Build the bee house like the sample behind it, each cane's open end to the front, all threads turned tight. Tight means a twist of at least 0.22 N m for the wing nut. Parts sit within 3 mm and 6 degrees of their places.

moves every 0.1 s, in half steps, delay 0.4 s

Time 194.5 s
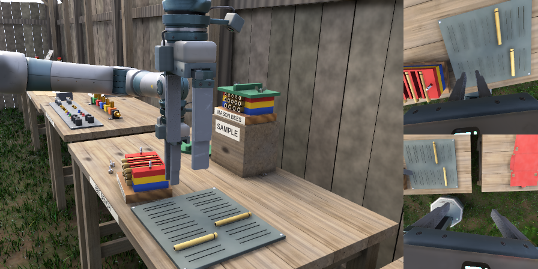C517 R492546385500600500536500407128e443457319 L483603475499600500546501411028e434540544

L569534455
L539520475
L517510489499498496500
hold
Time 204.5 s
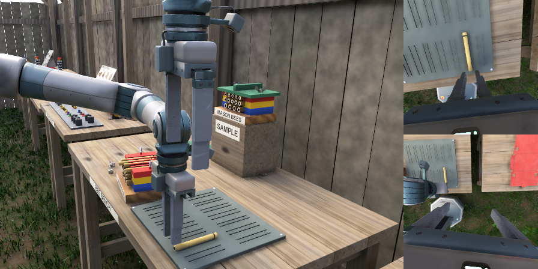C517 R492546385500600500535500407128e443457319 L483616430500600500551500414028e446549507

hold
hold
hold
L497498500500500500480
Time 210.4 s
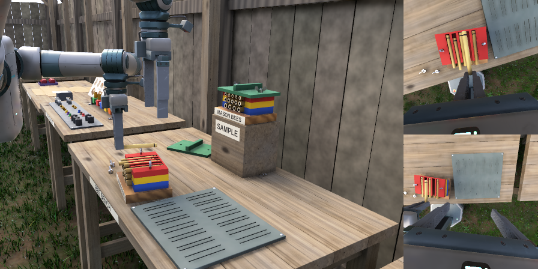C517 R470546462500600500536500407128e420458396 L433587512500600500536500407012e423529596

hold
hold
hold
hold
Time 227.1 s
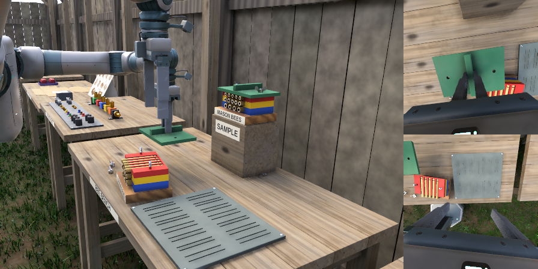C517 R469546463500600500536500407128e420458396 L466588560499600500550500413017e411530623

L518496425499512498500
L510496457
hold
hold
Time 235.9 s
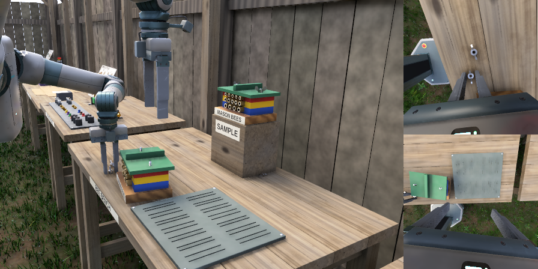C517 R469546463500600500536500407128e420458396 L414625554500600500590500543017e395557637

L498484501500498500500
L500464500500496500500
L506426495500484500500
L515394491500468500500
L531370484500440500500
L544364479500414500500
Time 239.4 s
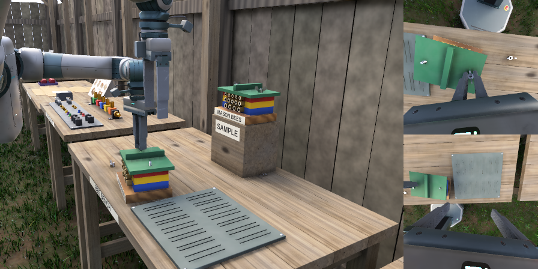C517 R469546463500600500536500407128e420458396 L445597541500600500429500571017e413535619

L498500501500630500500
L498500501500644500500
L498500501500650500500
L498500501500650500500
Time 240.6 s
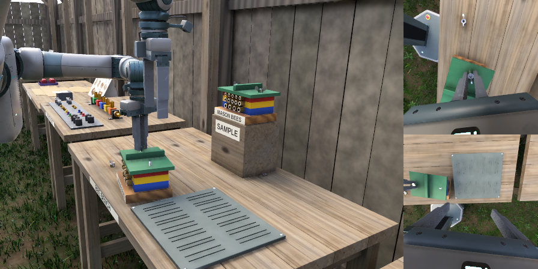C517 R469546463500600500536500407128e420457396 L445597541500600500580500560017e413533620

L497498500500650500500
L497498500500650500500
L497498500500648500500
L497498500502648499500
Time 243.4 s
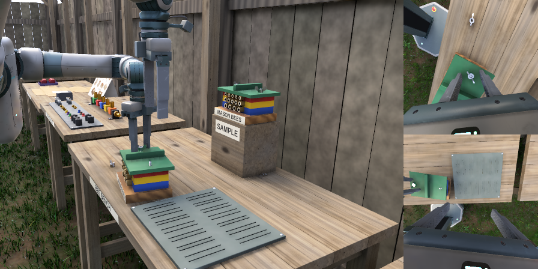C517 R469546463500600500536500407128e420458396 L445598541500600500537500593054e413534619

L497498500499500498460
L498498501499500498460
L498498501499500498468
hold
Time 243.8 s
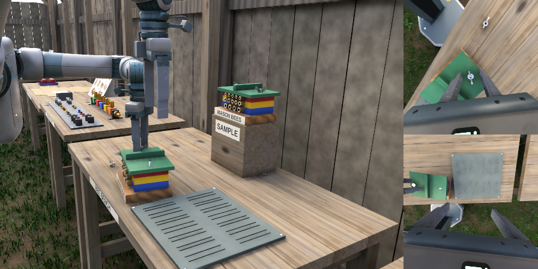C517 R469546463500600500536500407128e420458396 L445598541500600500525500597054e413534619

L498498501500504500500
L498498501500538500500
L498498501500584500500
L498498501500622500500
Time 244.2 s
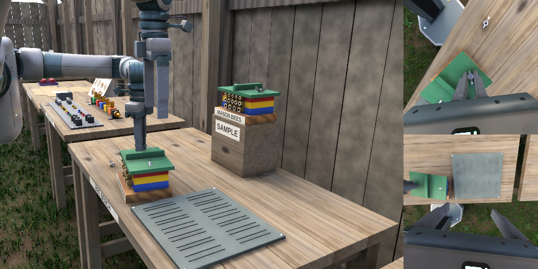C517 R469546463500600500536500407128e420458396 L445598541500600500525500597017e413534620

L498498501500642500500
L498498501500650500500
L498498501500652500500
L498498501500652500500
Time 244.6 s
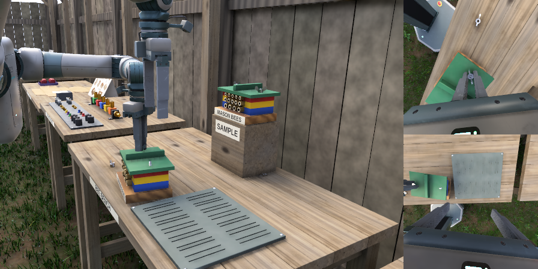C517 R469546463500600500536500407128e420458396 L445598541500600500556500583017e413533620

L498498501500652500500
L498498501500652500500
L498498501500654500500
L498498501500654500500e502490496
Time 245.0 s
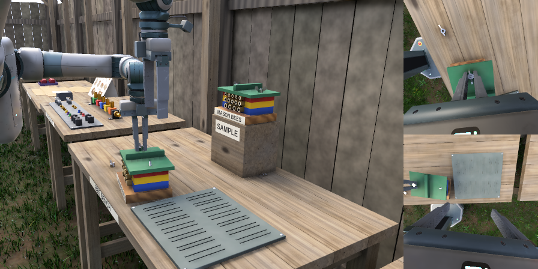C517 R469546463500600500536500407128e420458396 L445598541500600500599500514017e413533620

L498498501502654499500
L498498501502652499500
L498498501502652499500
L498498501500642500500
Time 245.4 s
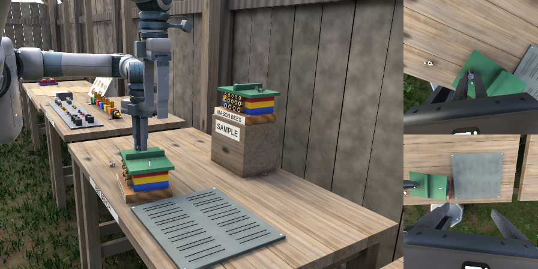C517 R469546463500600500536500407128e420458396 L445598541500600500576500435017e413532620

L498498501500602500500
L498498501502546499537
L498498501502470499500
L496498501500410500500
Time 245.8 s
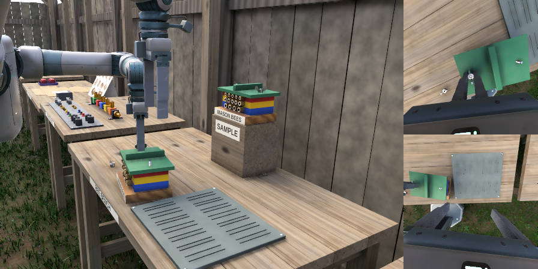C517 R469546463500600500536500407128e420457396 L445598541500600500503500400017e413530620

L496498501500370500500
L496498501500354500500
L498498501500350500500
L498498501499348498500
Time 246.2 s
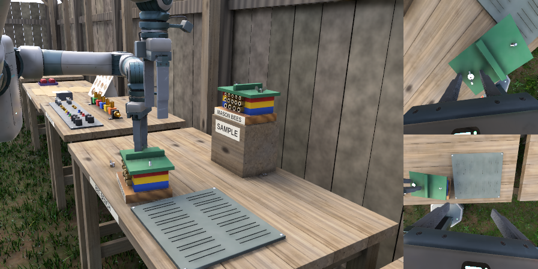C517 R469546462500600500536500407128e420457396 L445598541500600500500500400054e413530620

L498498501499348498500e500502500
L496498501499348498500
L496498501500348500500
L496498501500348500500
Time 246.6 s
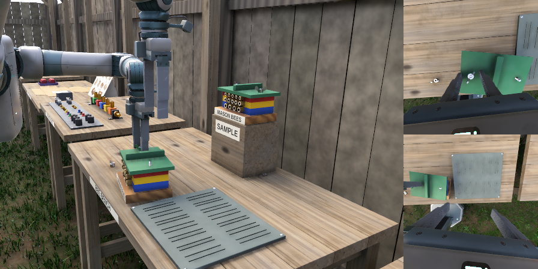C517 R469546463500600500536500407128e420457396 L445598541500600500573500432054e413532619

L498498501500348500500
L498498501499348498500
L498498501499348498500
L496498501499346498500
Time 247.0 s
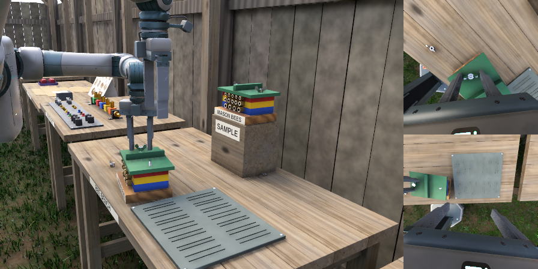C517 R469546463500600500536500407128e420458396 L445598541500600500600500509054e413532620

L496498501500368500500
L497498500500412500500
hold
hold
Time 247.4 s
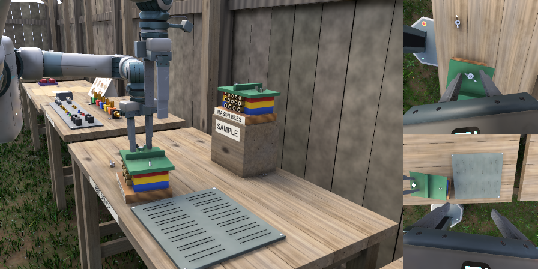C517 R469546463500600500536500407128e420458396 L445598541500600500559500581054e413534620

hold
hold
L497498502500500500460
L497498502500500500460
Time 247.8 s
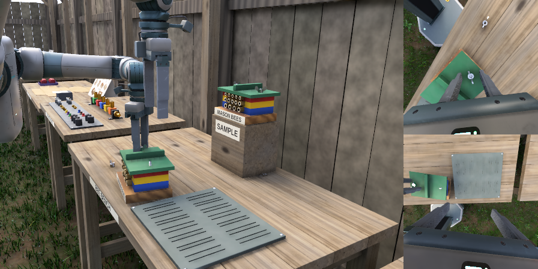C517 R469546463500600500536500407128e420458396 L445598541500600500525500597054e413534619

L497498502500500500460
L498498501500500500486
hold
hold
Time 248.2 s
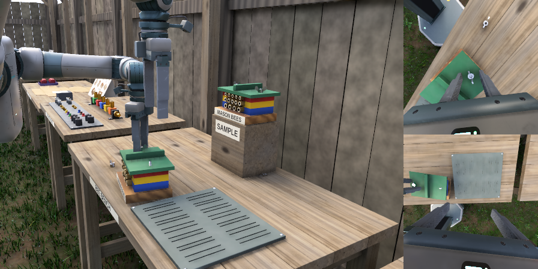C517 R469546463500600500536500407128e420458396 L445598541500600500525500597021e413534619

L498498501499506498500
L498498501499542498500
L498498501500588500500
L498498501500626500500
L498498501500644500500
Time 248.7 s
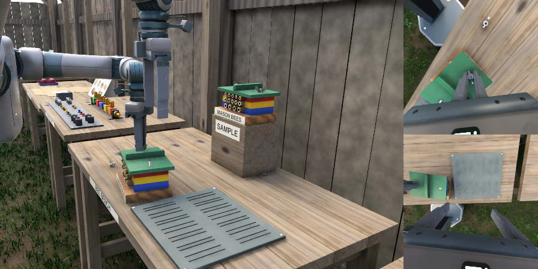C517 R469546463500600500536500407128e420458396 L445598541500600500525500597017e413534619

L498498501500650500500
L498498501500652500500
L498498501500652500500
L498498501500652500500
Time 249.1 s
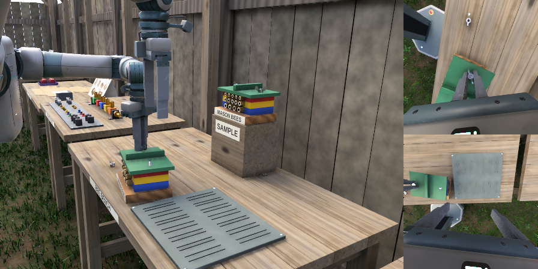C517 R469546463500600500536500407128e420458396 L445598541500600500573500568017e413534620

L498498501500652500500e500488503
L498498501500652500500
L498498501500654500500
L498498501500654500500
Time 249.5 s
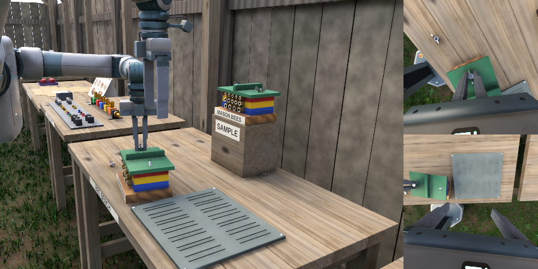C517 R469546463500600500536500407128e420458396 L445598541500600500600500491017e413533620

L498498501500654500500
L498498501502652499500
L498498501502638499500
L498498501502596499500
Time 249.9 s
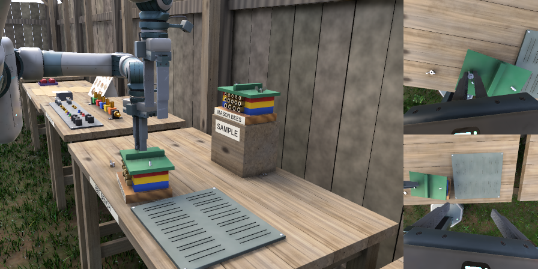C517 R469546463500600500536500407128e420458396 L445598541500600500559500419017e413531620

L498498501500538500537
L498498501500464500500
L496498501500406500500
L496500501500370500500
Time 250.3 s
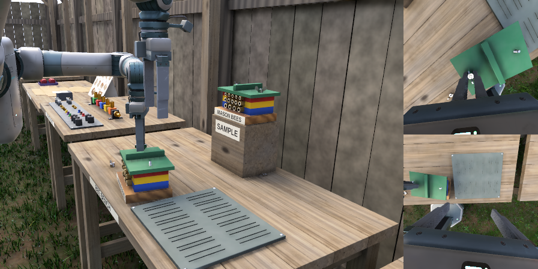C517 R469546463500600500536500407128e420458396 L445598541500600500487500401017e413531620

L496498501500356500500
L498498501500350500500e500498500
L498498501500348500500
L498498501500348500500
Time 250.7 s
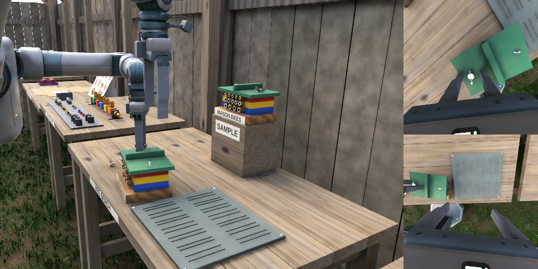C517 R469546463500600500536500407128e420458396 L445598541500600500521500402054e413531620

L497498500499348498500
L497498500499348498500
L497498502500348500500
L497498502500350500500
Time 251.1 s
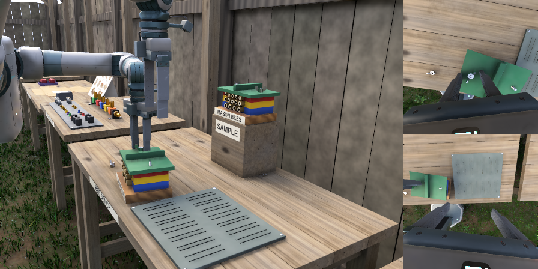C517 R469546463500600500536500407128e420458396 L445598541500600500586500450054e413531620

L497498502500350500500
L497498500500350500500
L497498500500348500500
L497498500500348500500
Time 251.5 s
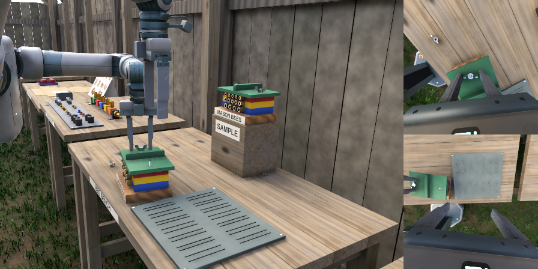C517 R469546463500600500536500407128e420458396 L445598541500600500595500531054e413532620

L498498501500362500500
L498498501500404500500
hold
hold
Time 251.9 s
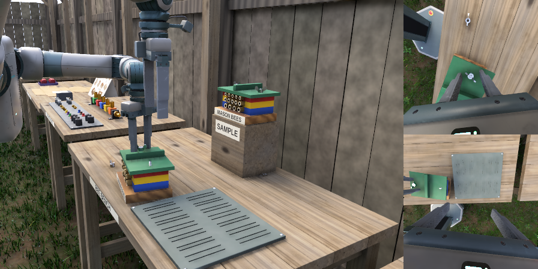C517 R469546463500600500536500407128e420458396 L445598541500600500541500591054e413534620

hold
hold
L496498501502500499460
L496498501502500499460
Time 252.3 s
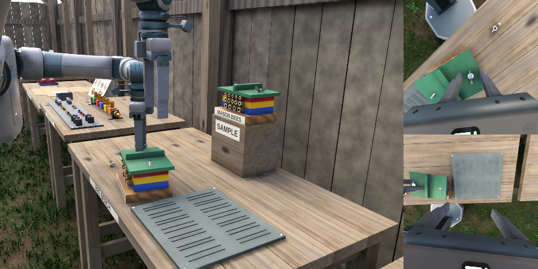C517 R469546463500600500536500407128e420458396 L445598541500600500500500600054e413535619

L496498501499500498474
hold
hold
L498498501500534500500
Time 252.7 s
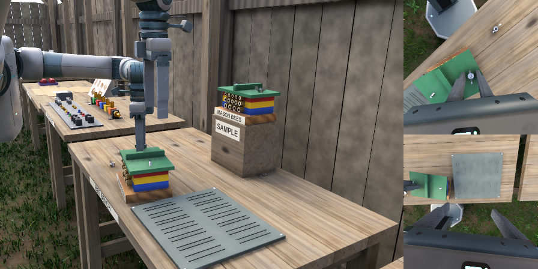C517 R469546463500600500536500407128e420458396 L445598541500600500500500600017e413535619

L498498501500580500500
L498498501500620500500
L498498501500640500500
L498498501500648500500
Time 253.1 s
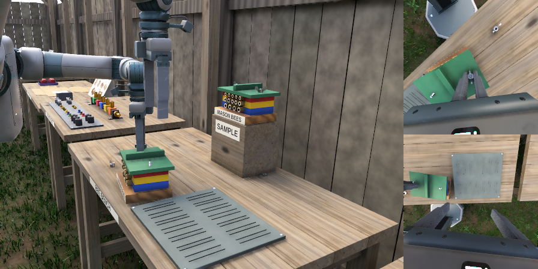C517 R469546463500600500536500407128e420458396 L445598541500600500503500600017e413535620

L498498501500652500500
L498498501500652500500
L498498501500652500500
L498498501500652500500
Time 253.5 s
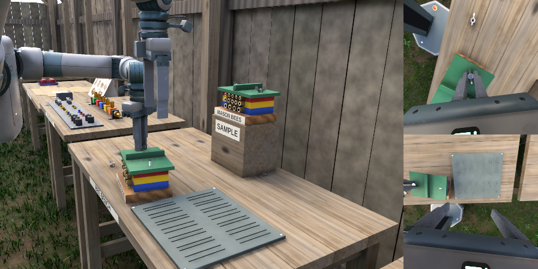C517 R469546463500600500536500407128e420458396 L445598541500600500567500574017e413534620

L498498501500654500500
L498498501502654499500e502486499
L498498501502654499500
L498498501502652499500
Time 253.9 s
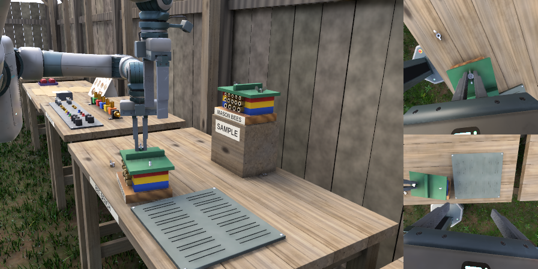C517 R469546463500600500536500407128e420458396 L445598541500600500600500500017e413533620

L498498501500652500500
L498498501500644500500
L498498501500606500500
L498498501500554500537
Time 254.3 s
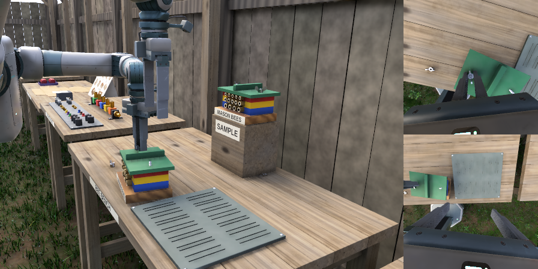C517 R469546463500600500536500407128e420458396 L445598541500600500566500425017e413531620

L498498501500478500500
L498498501500416500500
L497498502500372500500
L496498501500356500500
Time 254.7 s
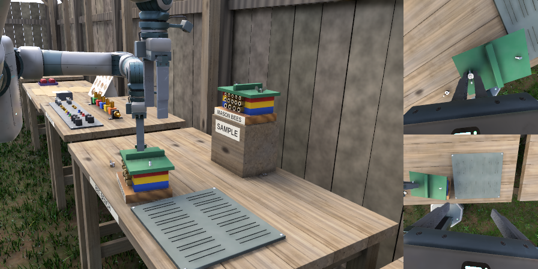C517 R469546463500600500536500407128e420458396 L445598541500600500508500400025e413530620

L496498501500350500500
L497498500500348500500
L498498501500348500500
L498498501500348500500
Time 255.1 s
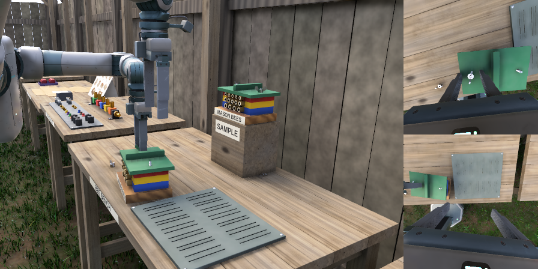C517 R469546463500600500536500407128e420458396 L445598541500600500559500419054e413531620

L497500502500348500500
L497500502502346499500e500504500
L497498500500346497500
L497498500500348497500
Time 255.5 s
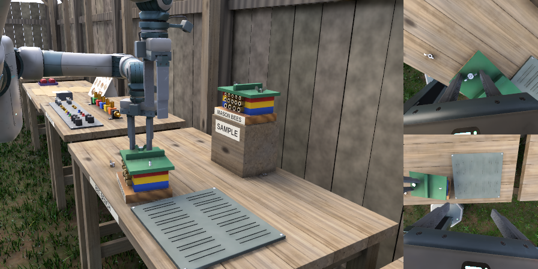C517 R469546463500600500536500407128e420458396 L445598541500600500599500490054e413532620

L497498500499348498500
L496498501500348500500
L498498501500364500500
L498498501500408500500
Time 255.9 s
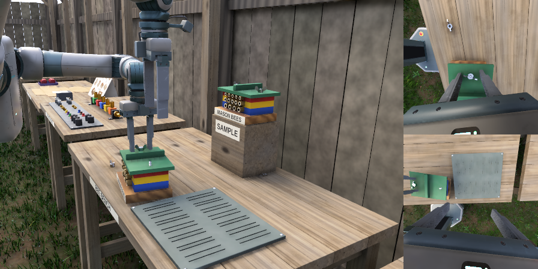C517 R469546463500600500536500407128e420458396 L445598541500600500573499568054e413533619

hold
hold
hold
hold
